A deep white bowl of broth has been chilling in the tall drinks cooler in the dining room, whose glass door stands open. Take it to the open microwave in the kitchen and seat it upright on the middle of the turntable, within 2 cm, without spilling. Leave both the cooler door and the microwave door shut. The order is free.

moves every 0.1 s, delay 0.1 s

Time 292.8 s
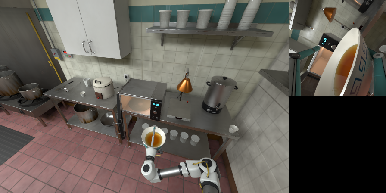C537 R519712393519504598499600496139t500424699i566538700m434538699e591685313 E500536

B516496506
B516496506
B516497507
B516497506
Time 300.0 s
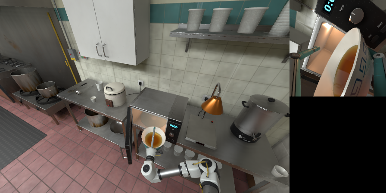C537 R519712393519503598499600497139t500424699i566538699m434538700e591685314 E500536

Ri495496501
Rm506496501 B501501500
B502502500
B503504500
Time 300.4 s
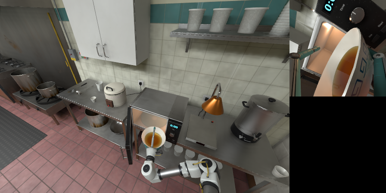C536 R519712393519503598499600497139t500424699i566538699m434538700e591685314 E500536

B504506500
B506508500
Rm505497500 B506508500
B506507500
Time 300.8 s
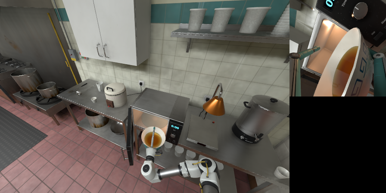C536 R518712393519503598499600497139t500424699i566538699m434538700e590685314 E500536

B505506500
Ri496497501 B504505500
Rm505496502
hold
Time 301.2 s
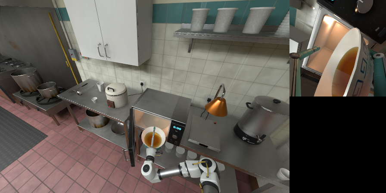C537 R519712393519503598499600497139t500424699i565538699m434539699e591685314 E500536

hold
hold
Rm506495501
hold
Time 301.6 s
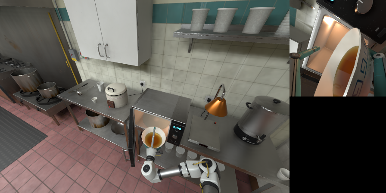C537 R519712393519503598499600497140t500424699i566538699m434539699e591685314 E500536

hold
R499498499500500500500i496496501
hold
hold
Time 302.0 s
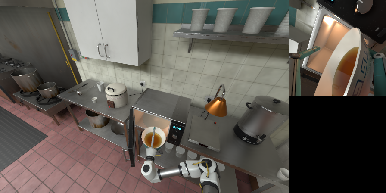C537 R519712393519503598499600497139t500424699i566538699m434538699e591685314 E500536

hold
R498498501m505495502
R497498504499499500500
R496498510499497500500
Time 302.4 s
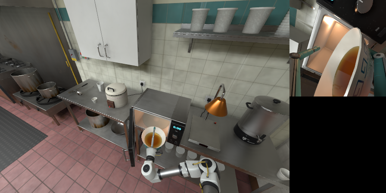C537 R519712393519503598499600497139t500424699i566538699m434538700e591686314 E500536

R495497516499496500500
R495497525499494500500
R493497533498493500500
R493498541497492500500m505496501
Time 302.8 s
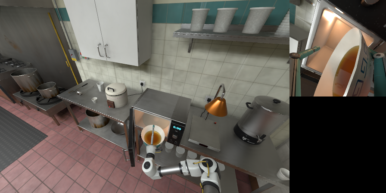C537 R517712399514504599499600496139t500424699i566538699m434538700e591685314 E500536

R495498548497492500500e503486501
R500498553498494500500e500487502
R506498555e495490504
R512498556499503500500i495497502
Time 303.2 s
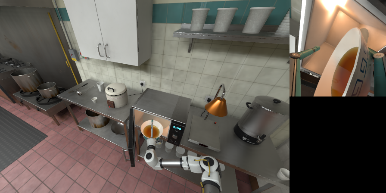C537 R515712415507506600500600494139t500424699i566538699m434538700e591681315 E500536

R517498555499508500500
R521498553499512500500
R523498553499514500500i495496501m505496500
R521498553e469503512
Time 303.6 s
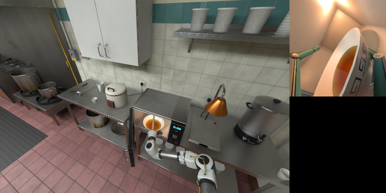C537 R522713433515506599499600494140t500424699i566539700m434538700e586681317 E500536

R517498554500506500500i495495501e470502510
R515498553
R513497550
R511498544i495496501
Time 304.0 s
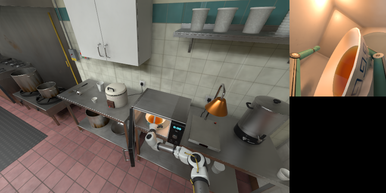C537 R528713451523506597499600495139t500424699i566538700m434538699e576682320 E500536

R508499537499500500500m505496502
R506501528
R504503520
R502506511
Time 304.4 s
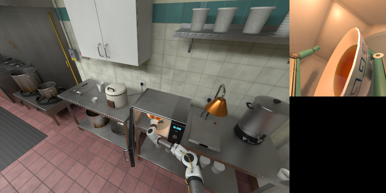C537 R531714463523506597499600494139t500424699i566538700m433538699e568684322 E500536

R501509505m506496501
R500509500
R499508499
hold
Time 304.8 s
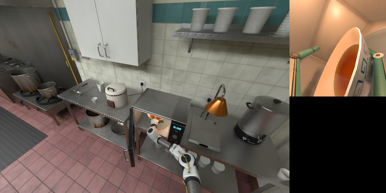C537 R532717466523506597499600494138t500424699i565537700m434537699e564687322 E500536

Ri496498500
Ri498500500
Rm503500501
Ri500502500m502501500
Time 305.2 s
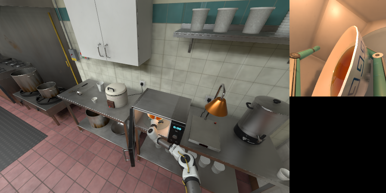C537 R532718466523506597499600494134t500424699i563535700m437535700e564688322 E500536

Rm501501500
Rt500496500i505504500m496503500
Rt500490500i511506500m489507500
Rt500486500i515508499m484509499
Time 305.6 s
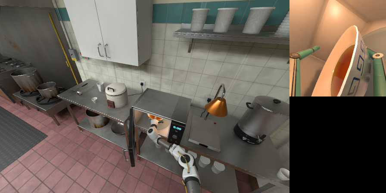C537 R532719466523507597498600494141t500421699i566538700m435538700e564688322 E500536

Rt500485500i515508499m484509499
hold
hold
Rm499500500
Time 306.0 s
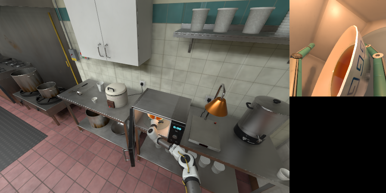C537 R532719466523507597499600494175t500404699i583548699m417548699e564688322 E500536

hold
hold
hold
R498498493
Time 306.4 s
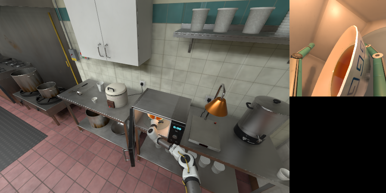C537 R532719466523507597499600494175t500404699i584548699m417548699e564688323 E500536

R496498485
R493498472e519494498
R490498459e526492496
R488497449e531492494
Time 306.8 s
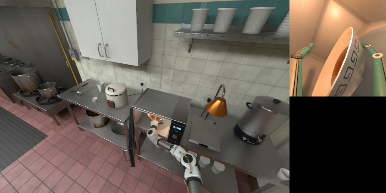C537 R531719461523507597498600494175t500404699i584548699m417548699e567687322 E500536

R486498443e530495493
R483496440500498500500e530495492
R480494439500495500500e532495490
R476490437500490500500e536491488
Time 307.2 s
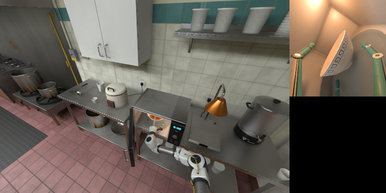C537 R526718443522507597498600493175t500404699i584548699m417548699e577685320 E500536

R474485436499486500500
R477477435495487500500
R481469436491491501500
R485465440489495501500e524473490
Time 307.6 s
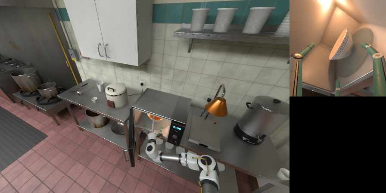C537 R518714423509510599499600490175t500404699i584548699m417548699e589681316 E500536

R488466447488498501500e519472492
R491473459490499500500
R494481472493500500500
R496489484
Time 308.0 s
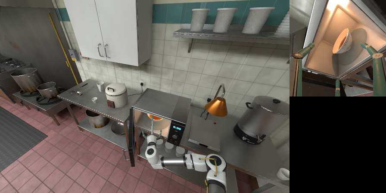C536 R515705408505522597499598478175t500404699i584548699m417548699e596672314 E500536

hold
hold
R499498498
hold
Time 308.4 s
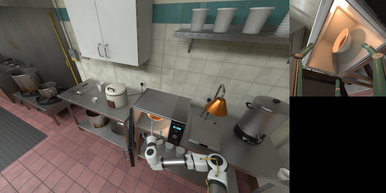C536 R514703405506524597499597476175t500404699i584548699m417548699e596670313 E500536

hold
R498493498498499500500t500506500i494497500m505497500
R496485497496499500500t500512500i489494500m510494500
R492470494492498500500t500512500i489494500m510494500
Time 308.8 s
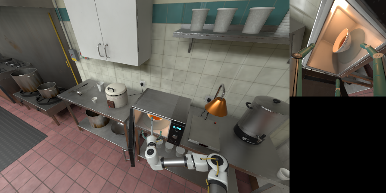C536 R514703405505525597499597475170t500408699i579546699m420546700e596670313 E500536

R489456491488497500500t500512500i489494500m510494500
R486443488483496500500t500512500i489494500m510494500
R484433485480495500500t500512500i489494500m510494500
R482428484478495499500t500512500i489493500m510494500e494437492
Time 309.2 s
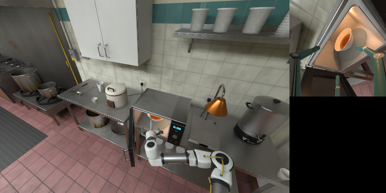C536 R511690402502538593500593462136t500426699i564537699m435537700e597661312 E500536

R480426483478494499500t500512500i489493500m510494500
R476428483478494500500t500512500i489493500m510494500
R470434483479495500500t500512500i489494500m510494500
R456451483482495500500t500512500i489494500m510494500
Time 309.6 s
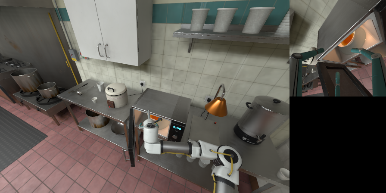C536 R505668397497558581503581442104t500442700i549528699m448530700e593641310 E500536

R442469484486496500500t500512500i489494500m511494500
R432485485489496499500t500512500i489494500m511494500
R428492486492497499500t500512500i490494500m511494500e440483512
R428495487493497499500t500512500i490494500m511494500e438486510
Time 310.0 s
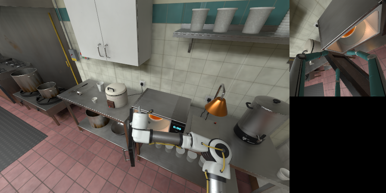C536 R487659392494571571506571430072t500458700i535520699m462522700e578630313 E500536

R427496487494497500500t500512500i490494500m511494500e437488507
R427497487494497500500t500512500i490494500m511494500
R429500488494498500500t500512500i490494500m511494500
R437512489494498499500t500512500i490494500m511494500
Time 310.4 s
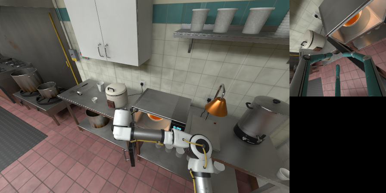C536 R464659388493576565509565425040t500475700i523513699m476514700e558626315 E500536

R448528491495498499500t500512500i490494500m511494500
R466547494496499500500t500505500i496498500m510494500
R485558497497499500500t500504500i496498500m505497500e495525511
R509557498500499500500t500503499i497498499m503498499
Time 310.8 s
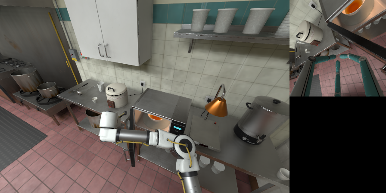C536 R450669386492580560511561421014t500487700i513507699m489506700e542628317 E500536

R530547499503500501500t500511497i488493496m510494496
R548532499506500501500t500501500i500500501m501499500
R558519499508501501500t500504499i495497499m506496498
R560511500511504501500t500496502i503502502m496502502
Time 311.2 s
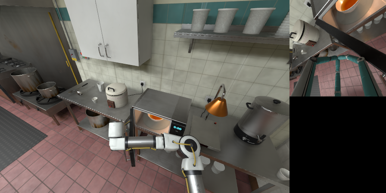C536 R458683386492577563511564424002t500492699i506503698m493504698e552635320 E500536

R558509501514507501500t500497501i504503501
R552506501516510501500i503502501
R547505501517511500500m499501500
R545505502517512500500
